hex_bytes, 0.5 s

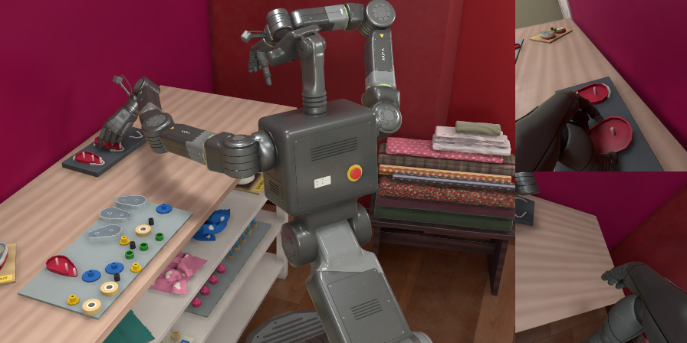R -4 843 2031, 0 100 0, -44 0 90, 96, tips 15 -12 123, 21 106 124, 4 106 125, -13 107 122, -28 104 102. L -526 1080 2051, -44 87 22, 45 0 89, 32, tips 15 -15 124, 15 -78 125, 6 -45 66, -10 -42 59, -22 -40 54. Base. Camera 1941, -1 51 86, 100 1 0

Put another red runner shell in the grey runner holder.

8048008008008008000008008008008008008008008008008008008008008008007BE7F9811800740800D47800800800800800800800800800800800800800800800800800800
